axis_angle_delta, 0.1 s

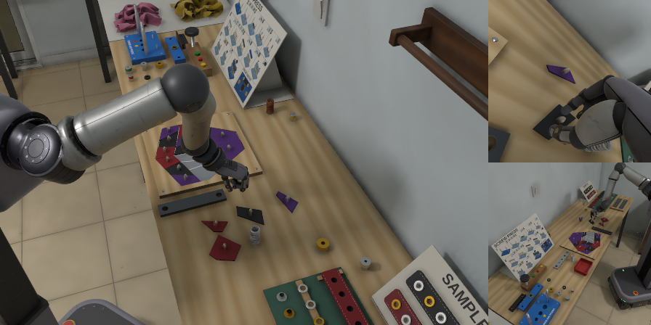R 433 -333 67, 1 1 -100, 51 -86 0, 9, tips 12 24 105, 12 55 106, 5 37 62, -8 34 55. Base. Camera -319 -830 1002, 62 39 -68, 52 -85 -1

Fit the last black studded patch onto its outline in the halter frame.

position: -0.7 -4.7 -2.0; rotation: -0.06 0.03 -1.00 5.0; gripper: 0.9; thumb: 0.0 0.0 0.0; index: 0.0 0.0 0.0; middle: 0.0 0.0 0.0; ring: 0.0 0.0 0.0
base: 0.0 0.0 0.0
